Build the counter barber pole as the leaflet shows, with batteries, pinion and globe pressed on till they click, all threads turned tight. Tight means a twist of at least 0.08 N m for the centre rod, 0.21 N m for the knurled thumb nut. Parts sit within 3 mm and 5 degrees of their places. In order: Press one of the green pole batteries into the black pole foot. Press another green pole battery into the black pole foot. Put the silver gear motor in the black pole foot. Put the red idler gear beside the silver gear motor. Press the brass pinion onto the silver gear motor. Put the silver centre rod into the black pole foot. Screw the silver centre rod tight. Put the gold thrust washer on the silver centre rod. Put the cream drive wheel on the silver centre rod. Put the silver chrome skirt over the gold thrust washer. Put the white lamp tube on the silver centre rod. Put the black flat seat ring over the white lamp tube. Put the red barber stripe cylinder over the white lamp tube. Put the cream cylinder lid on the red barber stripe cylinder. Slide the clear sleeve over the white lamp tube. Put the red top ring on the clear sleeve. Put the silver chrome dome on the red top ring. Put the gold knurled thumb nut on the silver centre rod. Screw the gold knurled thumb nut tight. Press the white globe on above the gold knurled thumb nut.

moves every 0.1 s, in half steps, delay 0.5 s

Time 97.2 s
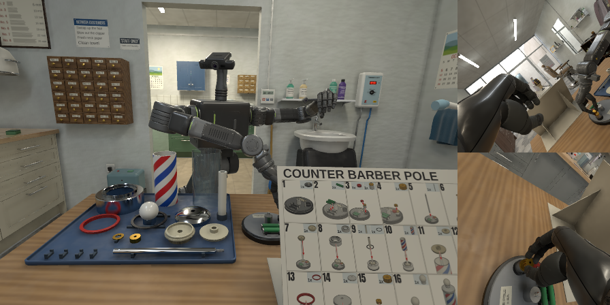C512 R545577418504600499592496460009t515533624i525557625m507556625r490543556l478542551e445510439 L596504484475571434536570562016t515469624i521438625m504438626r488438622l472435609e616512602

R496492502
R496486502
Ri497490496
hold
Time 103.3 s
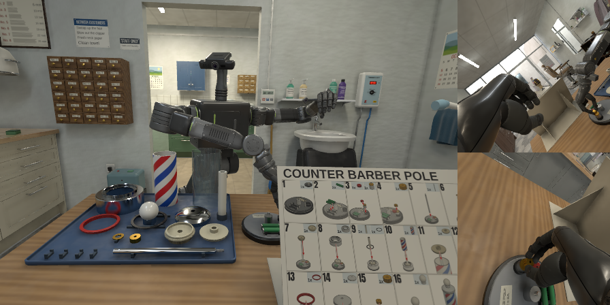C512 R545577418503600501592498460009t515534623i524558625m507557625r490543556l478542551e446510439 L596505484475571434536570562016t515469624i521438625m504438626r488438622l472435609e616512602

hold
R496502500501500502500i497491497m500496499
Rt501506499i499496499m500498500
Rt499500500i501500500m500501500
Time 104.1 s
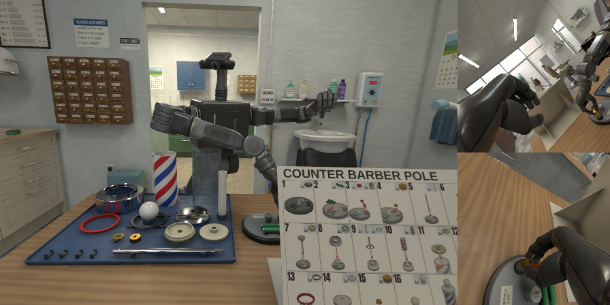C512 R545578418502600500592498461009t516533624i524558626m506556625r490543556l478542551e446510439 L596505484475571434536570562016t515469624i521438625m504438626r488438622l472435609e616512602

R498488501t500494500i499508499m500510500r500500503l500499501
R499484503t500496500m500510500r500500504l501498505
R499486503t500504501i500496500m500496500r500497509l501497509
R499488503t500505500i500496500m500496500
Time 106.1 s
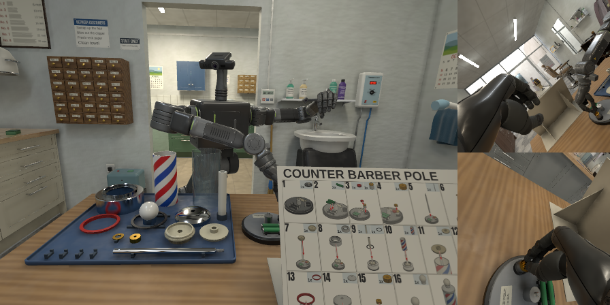C512 R545577418502600500592498461000t515540624i524550625m506550625r490540566l479539560e446510439 L596504484475571434536570562016t515469624i521438625m504438626r488438622l472435609e616512602

R496520500
R496522500r500501499l500501499
R496522500
R496524500t501510498i499498499m500498500r500501498l500501499
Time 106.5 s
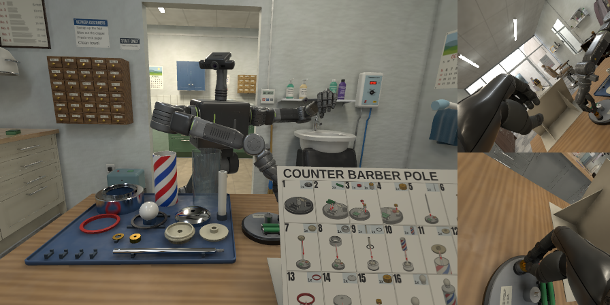C512 R545577418502600499592498461000t515539624i524548625m506549624r490540563l479539557e446510439 L596504484475571434536570562016t515469624i521438625m504438626r488438622l472435609e616512602

R496526500t501511497i499497499l500501498
R496528500t502512496m500498499r499501498
R496530500t502513495i499496498m499497499r499501498l500500498
R496532500t502514495r500501498l500500498
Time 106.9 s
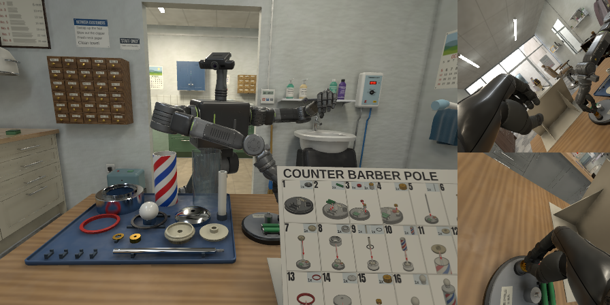C512 R545577418503600499592497461000t514539625i523548625m506548623r490541560l479540555e446510439 L596504485475571434536570562016t515469624i521438625m504438626r488438622l472435609e616512602

R496534500t502515495i499495498m499497499r500501498
R495536498
R495538498
R495540498r500500499l500501499
R495542498t503514495i498497498
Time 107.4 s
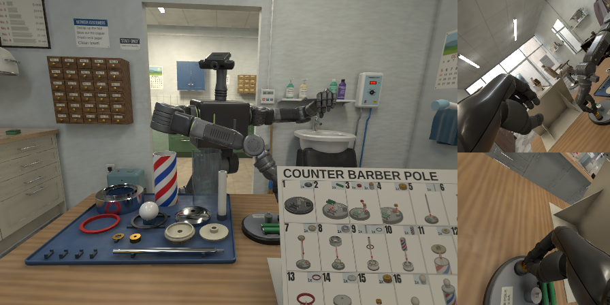C512 R545578418503600499592497461000t514540624i523548625m506547623r490542558l478541553e447511439 L596504485475571434536570562016t515469624i521438625m504438626r488438622l472435609e616512602

R495546498r500500499
R495548498
R502502495500500500500
hold
hold
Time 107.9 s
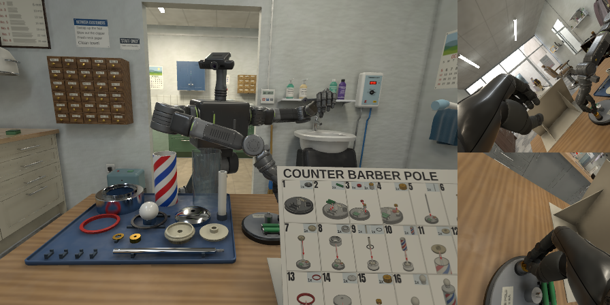C512 R545578418503600499592497461000t514540624i523546624m505548623r490543557l478542552e447511439 L596504485475571434536570562016t515469624i521438625m504438626r488438622l472435609e616512602

hold
hold
hold
L499500498
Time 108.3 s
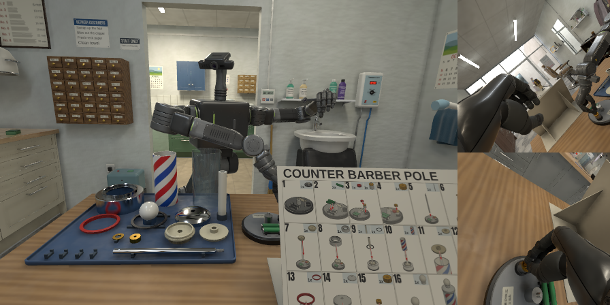C512 R545577418502600499592497461000t513541624i523548624m505548623r490543556l478542551e447510439 L596505485475571434536570562016t515469624i521438625m504438626r488438622l472435609e616512602

hold
Rt503508497i500499500m500500499r500500501l501499501
R497502499t502498499i501508501m501509501r500500504l501498505
R497500499t502490501i501515501m501516502r500499506l500499505
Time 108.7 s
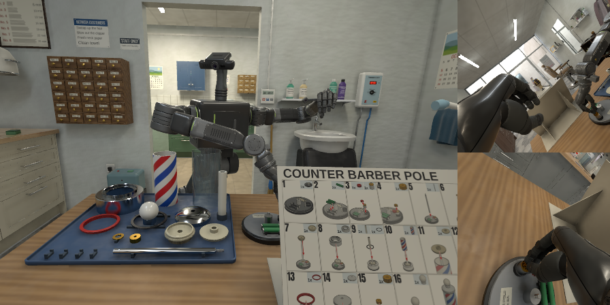C512 R546577418503600499592497461000t513541624i523548625m505548623r490543556l478542551e447510439 L596504485475571434536570562016t515469624i521438625m504438626r488438622l472435609e616512602

R499498498t501487501i501514501r500499504l500499504
R500494500t500488501i500511500m501512502r500499503
R498490501t500491501i500504500m500504501r500500502l500500502
R496480502t500493501m500501500r500500502l500500502
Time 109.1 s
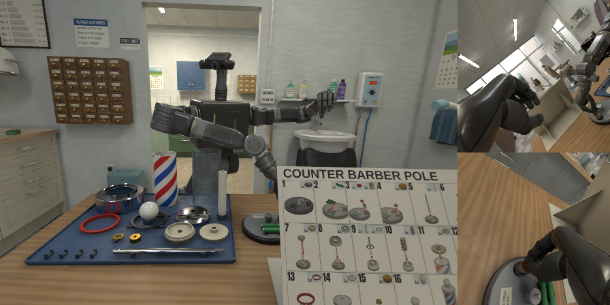C512 R546577418503600499592497461000t514541623i523550625m505550623r490543558l479541553e446510439 L596504484475571434536570562016t515469624i521438625m504438626r488438622l472435609e616512602

R496470500t500499500r500500502
R498466501t500503500
R498468501r500499501l501500501
R498478501r500499501
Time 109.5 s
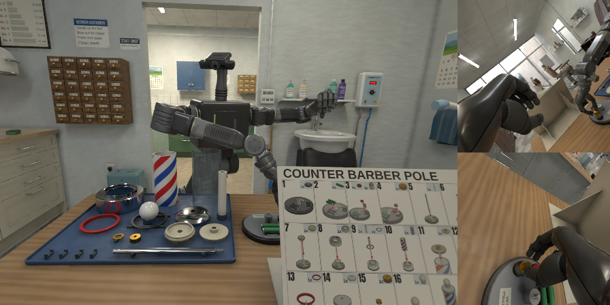C512 R546577418503600499592497461021t515529624i524564625m506565626r490541562l478540557e446510439 L596505484475571434536570562016t515469624i521438625m504438626r488438622l472435609e616512602

hold
Rr500499501l500499501
hold
hold
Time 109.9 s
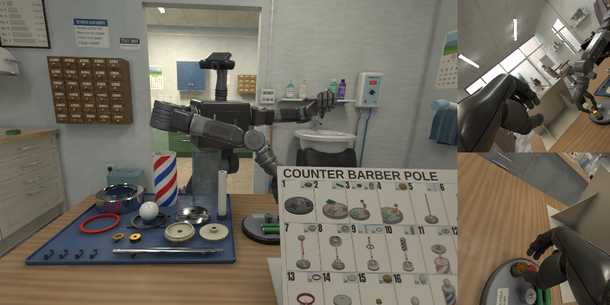C512 R546572418503600499592497461023t515527625i524565626m506565625r490541565l478540558e446508440 L596504484475571434536570562016t515469624i521438625m504438626r488438622l472435609e616512602

Ri500502500
Rt500492501i500511502m500505501r500500503
Rt500478502i499523503m500518503r499499521l502496510
Rt500466500i498533500m499530502r497521548l500507535
Rt500467497i497529496m498530500r497559551l495538547
Ri498518496m498522498r498561533l491566531
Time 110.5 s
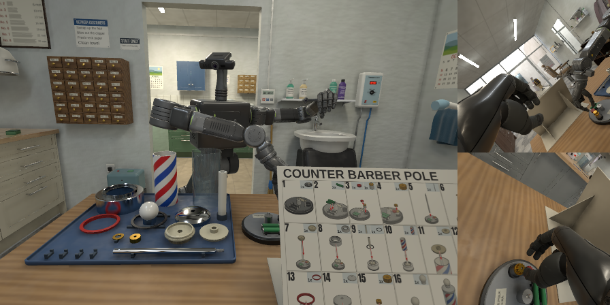C512 R546570418503600499592497461021t515528625i524565626m506565625r490540566l478539560e446507440 L596505484475571434536570562016t515469624i521438625m504438626r488438622l472435609e616512602

Rm499513497l493552510
Rm499507498r501517498l498528495
Rr500509498l500510495
R487498496500504500500t500504502i500495501m500496500r500498499l500495502
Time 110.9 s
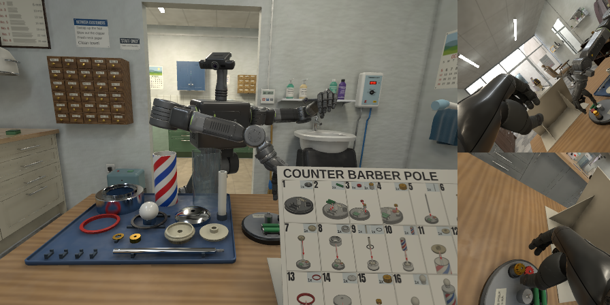C512 R546570418503600499592497461074t515502626i523594628m506588628r489547603l480538584e446507440 L596505484475571434536570562016t515469624i521438625m504438626r488438622l472435609e616512602

R462500483500514500500t500510502i500489501m500489500r500490500l500490504
R431502470500524500500t500512501i500489500m500488500r500489500
R405504459501534502500t500512501i500493499m500488500r500489500l500492501
R392506452501540502500t500508500i500493499m500488500r500489500l500491500
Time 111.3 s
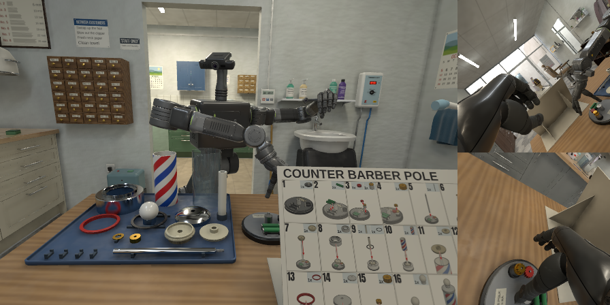C512 R546570418503600499592497461096t515488623i521605625m504606625r488604622l472599605e446507440 L596505484475571434536570562016t515469624i521438625m504438626r488438622l472435609e616512602

R389506449501542502500i500489500m500488500r500489500l500492499e423490508
R386506449500542500500t500502498i500488500m500488500r500489500l500491499
R386506449500542500500t500507499i500488500m500488500r500488500l500489500
R386506449503544501500t500511500i500488500m500488500r500488500l500493500
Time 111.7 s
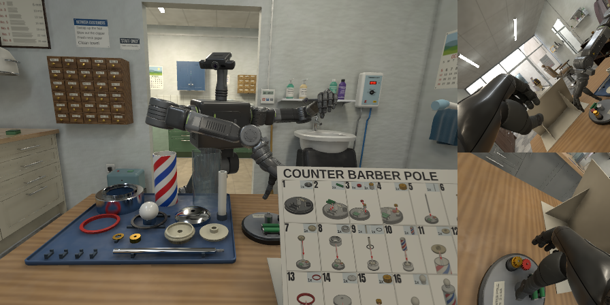C512 R538571414503600498587497452082t515497624i521592626m504595625r488594622l473587610e437506440 L596505484475571434536570562016t515469624i521438625m504438626r488438622l472435609e616512602

R386506449503544501500t500512500i500488500m500488500r500488500l500495500
R386506449501542502500t500512500i500494500m500495500r500494500l500497500
R386506449501542502500t500511500i500494500m500495500r500496500
R386506449501542502500t500511500e446502521
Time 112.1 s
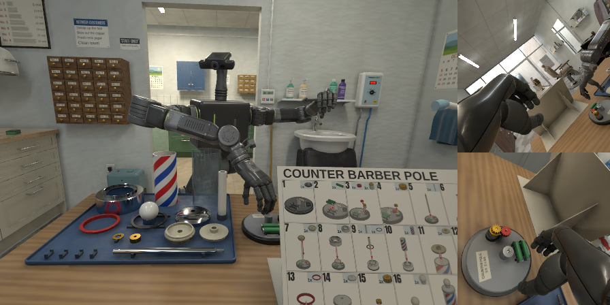C512 R517572404502600498571497430061t515505625i521580626m504580625r488580622l473576609e422505442 L596505484475571434536570562016t515469624i521438625m504438626r488438622l472435609e616512602

R385506447501544502500t500502499i500496499m500497499e452502520
R388506448501542502500t500501500i500499500m500499500e458502519 Le500498500
R389504449501542502500t500501500e463504519
R396504455500538500500t501507499i500498500m500499500e470504516
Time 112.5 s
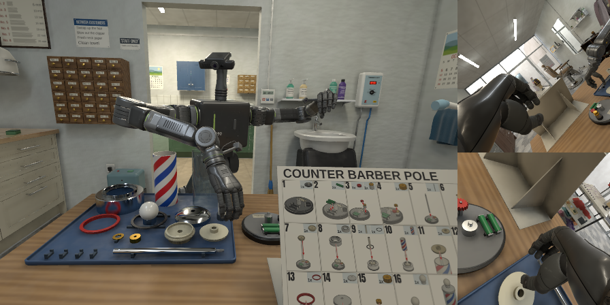C512 R493574394501600499546499411033t515521624i521568626m504568626r488567622l472568609e409507445 L596505484475571434536570562016t515469624i521438625m504438626r488438622l472435609e616512602

R414508463500532500500t500502500i499500500m500499500
R441504472500522500500t500502500i500499500
R470498486500512500500i500501500
Rm500501500
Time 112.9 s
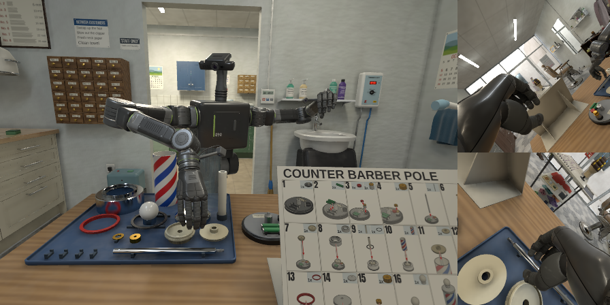C512 R474575385501600500522500403026t515524624i521565625m504565625r488566622l472568609e401507450 L596504484475571434536570562016t515469624i521438625m504438626r488438622l472435609e616512602

Ri500501500
hold
hold
hold
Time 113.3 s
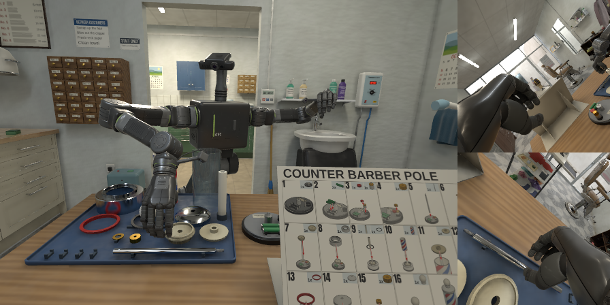C512 R458576378501600500503500400021t515528624i521564625m504565625r488566622l472568609e397508451 L596504484475571434536570562016t515469624i521438625m504438626r488438622l472435609e616513602

hold
R503500501
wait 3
R498520501501500502500
R498542501
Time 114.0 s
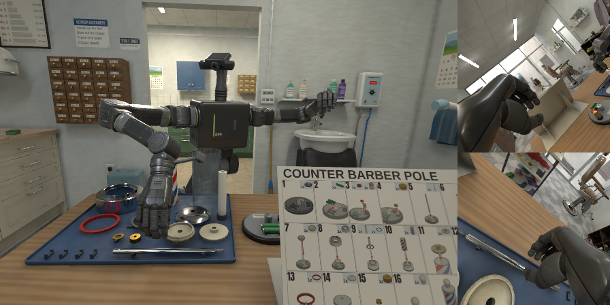C512 R459576378501600500502500400022t515529624i521565625m504566625r488566622l472568609e397508451 L596504484475571434536570562016t515469624i521438625m504438626r488438622l472435609e616513602

R500556500
R499552498
R499542498
R498532501
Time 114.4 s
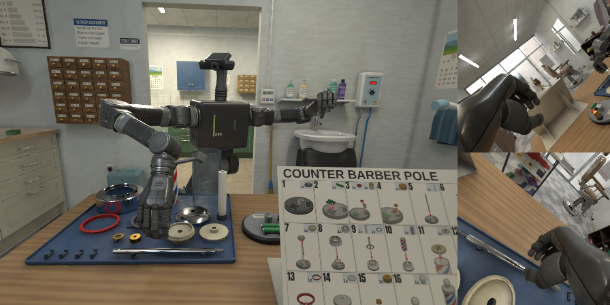C512 R459577378500600500502500400022t515529624i521565625m504566625r488566622l472568609e398509451 L596504484475571434536570562016t515469624i521438625m504438626r488438622l472435609e616513602

R499518503
hold
hold
Rt500502500i500497500m500497500r500496500l500497500
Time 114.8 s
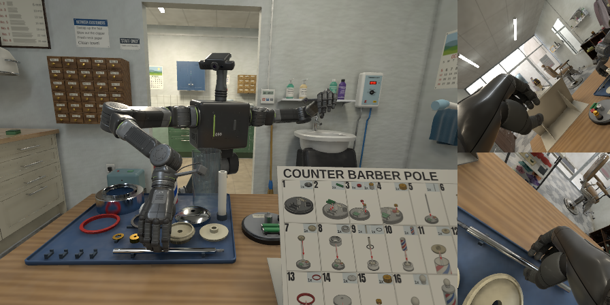C512 R459587378500600501502501400022t515529624i521565625m504566625r488566622l472568609e400512450 L596505484475571434536570562016t515469624i521438625m504438626r488438622l472435609e616513602

Rt500504500i500495500m500495500r500494500l500495500
Ri500495500m500495500r500494500l500495500
Rt500504500i500495500m500495500r500494500l500495500
Rt500504500i500499500m500499500r500494499l500495500
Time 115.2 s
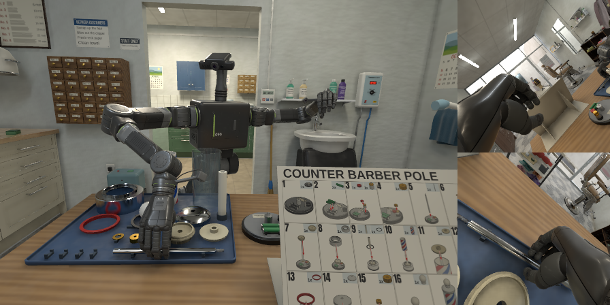C512 R459590378500600500502500400022t515529624i521565625m504566625r488566622l472568609e400513450 L596504484475571434536570562016t515469624i521438625m504438626r488438622l472435609e616513602

Rr500499499l500495500
Rt499500500i500498499m500498499r500498499l500495500
Rt500508497i500492498m500496498r500497499
Rt502518493i499487496m500493497
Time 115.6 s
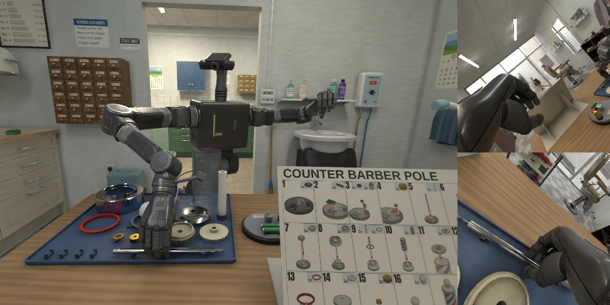C512 R459590378500600500502500400013t516532624i521561626m504561626r488560622l472562609e400513450 L596505484475571434536570562016t515469624i521438625m504438626r488438622l472435609e616513602

Rt503524490i499485495m500492497r501495498
Rr501495498
Ri499485494l500499500
Rm501492497
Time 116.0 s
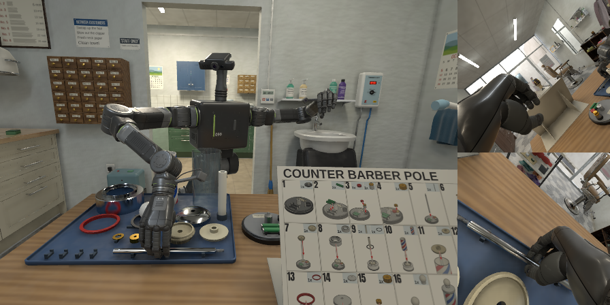C512 R459590378500600500502500400011t515534624i521560626m504560625r487560622l472556609e400513450 L596505484475571434536570562016t515469624i521438625m504438626r488438622l472435609e616513602

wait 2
R499488503
R501480502
R501468502
R501466502
R498474501
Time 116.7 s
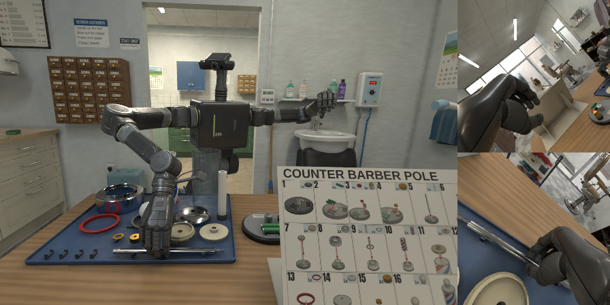C512 R459590378500600500503500400008t515536624i521559626m504559625r488559622l472555609e400513450 L596505484475571434536570562016t515469624i521438625m504438626r488438622l472435609e616513602

R500486500t501523491m500494497r500499500
hold
hold
hold
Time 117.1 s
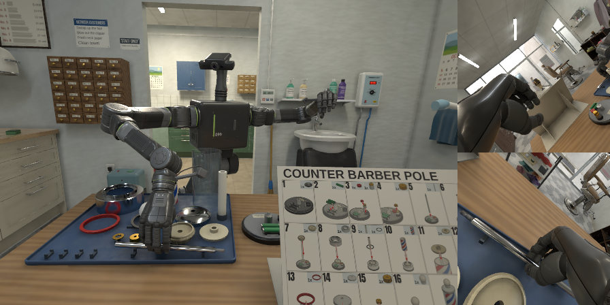C512 R459585378500600500502500400008t517536624i521559626m504558625r488557621l472555609e399512450 L596504484475571434536570562016t515469624i521438625m504438626r488438622l472435609e616513602

R498490501e499498503 L499492503e499490503
R498476501498500501500e495500507 L497478504e499478503
R498456501e492496511 L497458504e498466501
R499444503e492494511 L497446504e501464497
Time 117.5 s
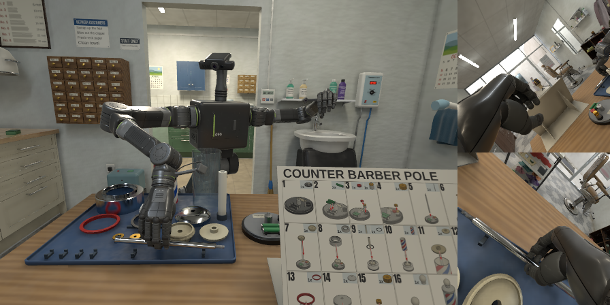C512 R459584378500600500502500400008t516536624i521559626m504558625r488557621l472555609e399511450 L596505484475571434536570562016t515469624i521438625m504438626r488438622l472435609e616513602

R498444501e494488510 L499446503e500464496
R498458501e497486508 L498458501e499466498
R498466501e502484508 L500466500e500468500
R501468502e502486508 L500466500e500474496
R501472502e504490507 L502472499e501484493
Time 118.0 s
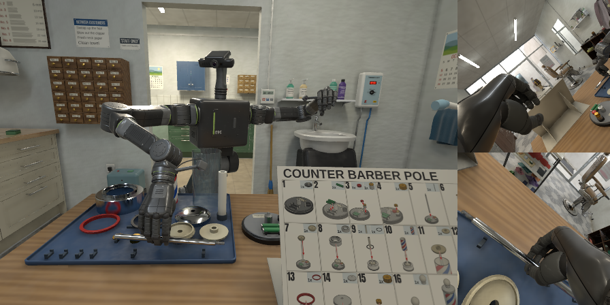C512 R459578378499600500502500400008t516536624i521559626m504558625r488557621l472555609e398511452 L596498484475571434536570562016t515469624i521438625m504438626r488438622l472435609e616508602

R500488500t500523490e503500505 L500486500e500504491
Re502504504 L500498500
hold
hold
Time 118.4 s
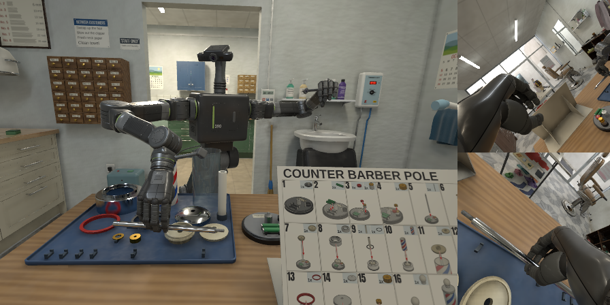C512 R459570378499600500502500400008t516536624i521559626m504558625r488557621l472555609e398508453 L596491484475571434536570562016t515469624i521438625m504438626r488438622l472435609e616502601

hold
R506476508500508491500
R515456512501518479500
R524434517500526469500
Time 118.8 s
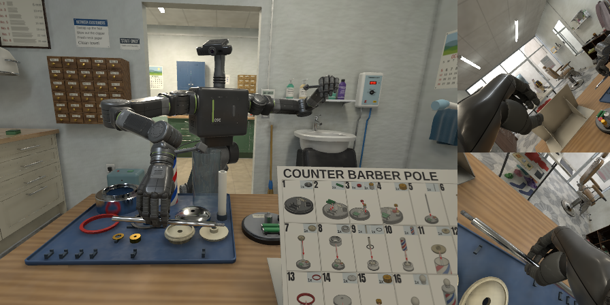C512 R459569378499600500502500400008t516536624i521559626m504558625r488557622l472555609e398508454 L596489484475571435536570562016t515469624i521438625m504438626r488438622l472435609e616502600

R528424519497530463500
R532420522495532460500
R534424523492532459500
R535432525492532462500
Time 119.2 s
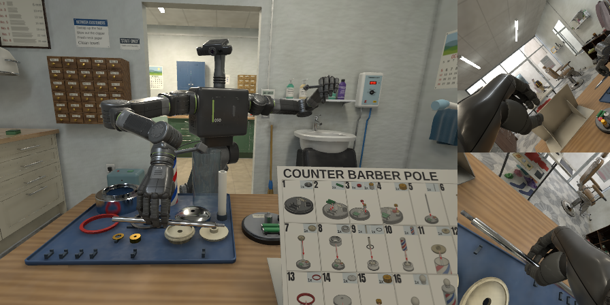C512 R460566379505600500497500400008t516536624i521559626m504559625r488557622l472555609e397507454 L596489484475571435536570562016t515469624i521438625m504438626r488438622l472435609e616502600

R541438526490532463500
R548446532487534462500t500522491
R551454534484534461500
R557462536483532462500
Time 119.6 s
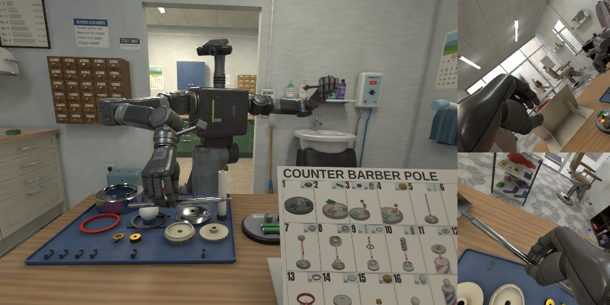C512 R467552382529595493477500403008t516536624i521559626m504559625r488557622l472555609e394505456 L596489484475571434536570562016t515469624i521438625m504438626r488438622l472435609e616502600

R561468536482532464500
R566480540478532466500
R568486539477532469500
R564494537479528473500
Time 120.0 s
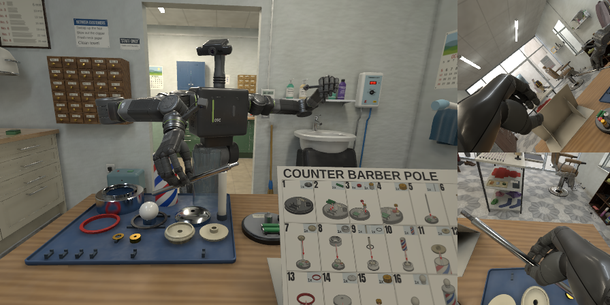C512 R476541387548585477457500410008t516536624i521559626m504559625r488557622l472555609e393506457 L596489484475571434536570562016t515469624i521438625m504438626r488438622l472435609e616502600

R557496532481524476500e561520475
R551500530483522480500e563478470
R555500532483522480500e579430462
R559500535480524479500e602412461
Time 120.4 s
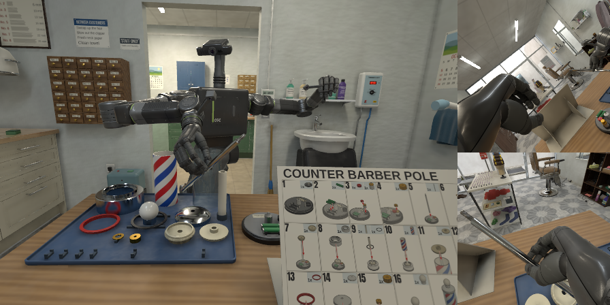C512 R487537393557570458441500419008t516536624i521559626m504559625r488557622l472555609e400511453 L596489484475571434536570562016t515469624i521438625m504438626r488438622l472435609e616502600

R564504537476528479500e628428468
R572506539471530479500e649460479
R578512543468532478500e665490494
R581518544466534477500e672510511
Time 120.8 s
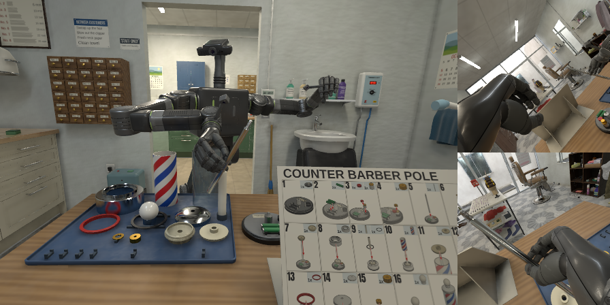C512 R500536399558553438427500431008t516536624i520559626m504559625r488557622l472555609e413508447 L596489484475571435536570562016t515469624i521438625m504438626r488438622l472435609e616502600

R579528545468532481500e690488533
R576530542467532483500e701460559
R566524536468528485500e685462576
R549524526474522489500e638496571
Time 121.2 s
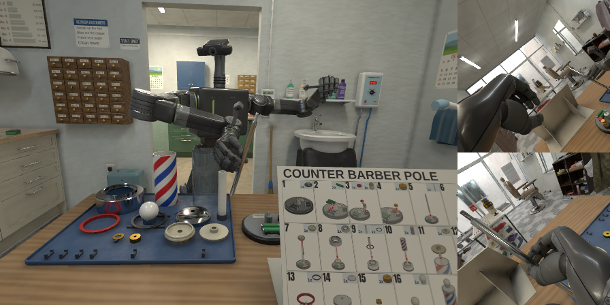C512 R513536405551532420416500446008t516536624i520559626m504559625r488557622l472555609e440499442 L596489484475571435536570562016t515469624i521438625m504438626r488438622l472435609e616502600

R530528518485514492500e582520550
R511520508494508496500e538520526
Re517508511
hold
